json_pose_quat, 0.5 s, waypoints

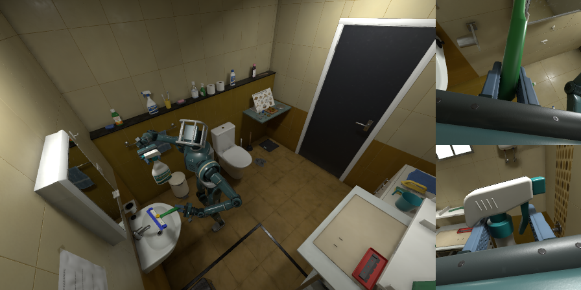R 379 195 722, -5 100 2, 100 5 3, 54. L 380 188 166, 72 -63 29, -47 -14 87, 23. Base. Camera 408 961 1374, -39 -64 -66, -82 57 -7
{"right": {"position": [0.379, 0.195, 0.722], "rotation": [0.509, -0.474, -0.515, -0.500], "gripper": 0.054}, "left": {"position": [0.380, 0.188, 0.166], "rotation": [0.645, 0.580, 0.126, 0.481], "gripper": 0.023}, "base": [0.000, 0.000, 0.000]}

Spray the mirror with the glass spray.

{"right": {"position": [0.377, 0.195, 0.664], "rotation": [0.514, -0.475, -0.512, -0.499], "gripper": 0.069}, "left": {"position": [0.380, 0.188, 0.167], "rotation": [0.646, 0.580, 0.126, 0.481], "gripper": 0.001}}
